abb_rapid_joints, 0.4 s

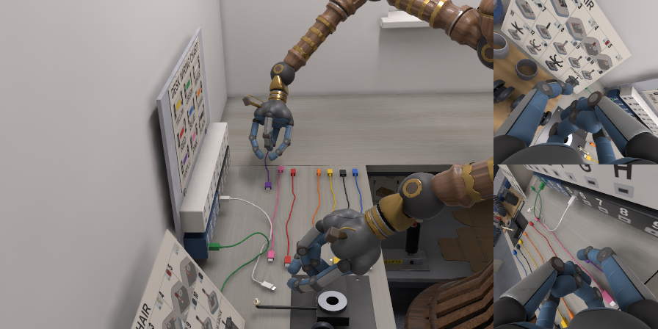R joints 39 111 -132 92 5 34 -101, 760 -120 107, 12 72 -68, -10 -68 -73, 0, tips 0 23 141, 17 0 179, 0 -24 103, -18 0 179. L joints 106 117 -106 128 51 -19 -116, 598 602 242, 77 7 -63, 63 5 78, 0, tips 0 -22 142, 20 0 178, 0 25 103, -20 0 178. Torso joints 187. Base. Camera 508 1443 962, 17 -85 -49, -98 -17 -6
T_ROB_R: MoveAbsJ [38.8,111.2,-132.1,91.8,5.3,33.8,-100.7], vmax, fine, tool0;
T_ROB_R: g_MoveTo 0.0;
T_ROB_R: Set_thumb [0.0,23.0,140.9];
T_ROB_R: Set_index [17.0,-0.3,178.7];
T_ROB_R: Set_middle [0.0,-24.3,103.3];
T_ROB_R: Set_ring [-17.7,0.5,178.5];
T_ROB_L: MoveAbsJ [105.6,117.4,-106.2,128.2,50.6,-19.4,-115.8], vmax, fine, tool0;
T_ROB_L: g_MoveTo 0.0;
T_ROB_L: Set_thumb [0.0,-22.4,141.6];
T_ROB_L: Set_index [20.3,0.0,178.4];
T_ROB_L: Set_middle [0.0,25.0,103.1];
T_ROB_L: Set_ring [-19.8,-0.2,178.4];
Set_torso [187.5];
Set_base [0.0,0.0,0.0];

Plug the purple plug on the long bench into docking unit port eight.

T_ROB_R: MoveAbsJ [39.2,102.4,-128.6,80.5,-7.6,48.5,-102.5], vmax, fine, tool0;
T_ROB_R: Set_thumb [0.0,34.6,120.7];
T_ROB_R: Set_index [17.0,-0.3,178.6];
T_ROB_R: Set_middle [0.0,-25.6,112.5];
T_ROB_R: Set_ring [-17.9,1.1,178.2];
T_ROB_L: MoveAbsJ [105.7,117.5,-106.1,128.2,50.7,-19.3,-115.9], vmax, fine, tool0;
T_ROB_L: Set_thumb [0.0,-33.9,121.7];
T_ROB_L: Set_index [20.2,0.1,178.4];
T_ROB_L: Set_middle [0.0,25.6,113.0];
T_ROB_L: Set_ring [-19.4,-0.2,177.8];
Set_torso [186.5];
